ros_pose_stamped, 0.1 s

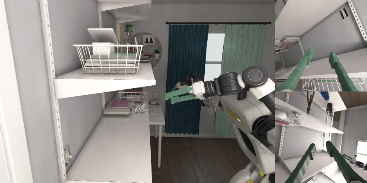R 484 -401 1331, 61 72 -33, -79 54 -28, 30. L 624 361 1512, 83 -42 -36, 55 68 49, 50. Camera 741 1165 1745, 4 -97 -25, -100 -4 0
right_pose: {position: {x: 0.4840, y: -0.4012, z: 1.3308}, orientation: {x: -0.450, y: 0.679, z: 0.162, w: 0.557}}
right_gripper: {position: 0.0304}
left_pose: {position: {x: 0.6236, y: 0.3605, z: 1.5121}, orientation: {x: 0.400, y: 0.722, z: 0.024, w: 0.564}}
left_gripper: {position: 0.0500}

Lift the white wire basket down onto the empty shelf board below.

right_pose: {position: {x: 0.4927, y: -0.3754, z: 1.3521}, orientation: {x: -0.493, y: 0.553, z: 0.108, w: 0.663}}
right_gripper: {position: 0.0308}
left_pose: {position: {x: 0.6263, y: 0.3767, z: 1.5514}, orientation: {x: 0.419, y: 0.661, z: 0.079, w: 0.618}}
